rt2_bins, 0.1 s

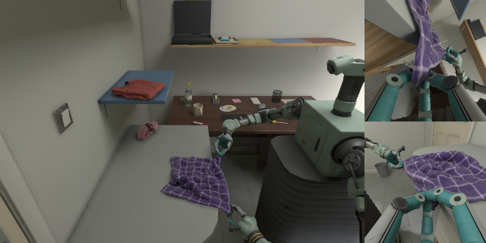R 448 -177 820, 31 92 -23, 78 -39 -49, 0, tips 0 -1 146, 8 3 143, -5 9 147. L 424 121 757, 40 -91 -6, 8 -3 100, 0, tips 0 3 148, 9 -7 147, -6 -5 148. Base. Camera 599 767 1543, 5 -88 -48, -100 -5 -2

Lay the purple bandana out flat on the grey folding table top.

0 127 128 130 129 130 128 205 128 128 128 128 128 128 128 128 128 126 129 133 122 141 127 189 128 128 128 128 128 128 128 128 128 128 128 128
